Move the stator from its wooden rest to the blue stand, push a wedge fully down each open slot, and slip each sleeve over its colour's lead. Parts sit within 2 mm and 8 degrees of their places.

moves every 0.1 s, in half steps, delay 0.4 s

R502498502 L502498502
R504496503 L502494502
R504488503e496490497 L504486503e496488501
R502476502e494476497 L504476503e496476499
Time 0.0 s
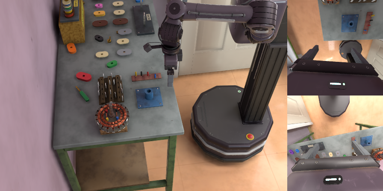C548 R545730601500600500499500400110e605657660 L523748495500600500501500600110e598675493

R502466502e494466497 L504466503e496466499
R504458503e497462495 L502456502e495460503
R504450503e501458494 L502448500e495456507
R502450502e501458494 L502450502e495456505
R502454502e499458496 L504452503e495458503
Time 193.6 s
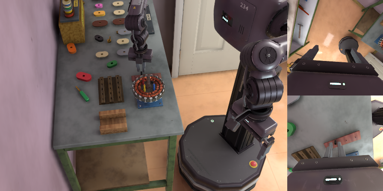C548 R493804557500600500598500482016e507689614 L566700384500600500448500585110e632627422

hold
R502498502500502500491
hold
hold
hold
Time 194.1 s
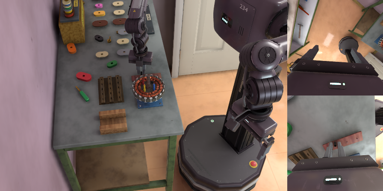C548 R493808557500600500598500482016e506690613 L566700384500600500448500585110e632628422

hold
R502500500500500500497
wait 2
R502496500
R502486500
R500470502
R502444500
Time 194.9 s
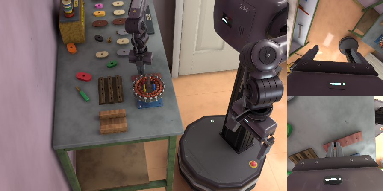C548 R493808557500600500598500481007e506690613 L566700384500600500448500585110e632628422

R502420498
R505408493
R509408483
R520426457
R531442432e461484456
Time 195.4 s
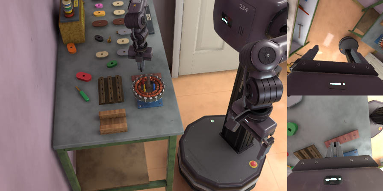C548 R493798557500600500598500481007e508688616 L566700384500600500448500585110e632628422

R535454419e451484436
R537462417e450488428
R539478422e455494423
R535496431e461500424
R525510454e473504444
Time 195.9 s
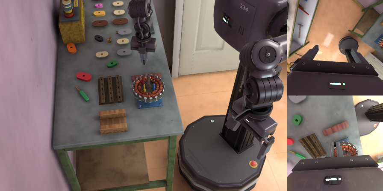C548 R498778545500600500598500481007e507683615 L566700384500600500448500585110e632628422

R512514476e485506469
R503510492e494504487
R502504500
hold
hold
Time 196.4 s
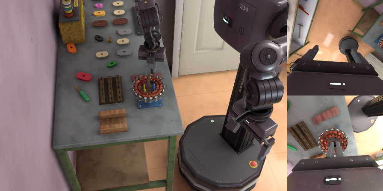C548 R506775527500600501598500481007e497682596 L566700384500600500448500585110e632627422

R502502502
R501506504
R499508504
R500510502
R502516502
